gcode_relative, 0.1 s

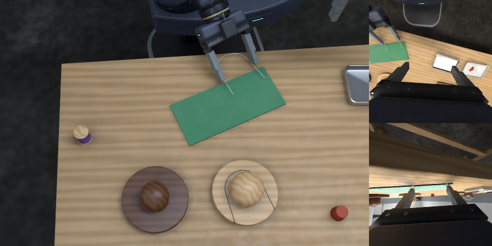R 387 -81 874, 78 23 -59, -29 96 0, 83. L 424 135 1076, 0 0 -100, 0 100 0, 110. Camera 835 -328 1716, -37 10 -92, 23 97 1

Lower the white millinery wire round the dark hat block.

T1 G91 G1 X2.1 Y-1.2 Z10.7 A0.0 B0.0 C0.0 S81.5
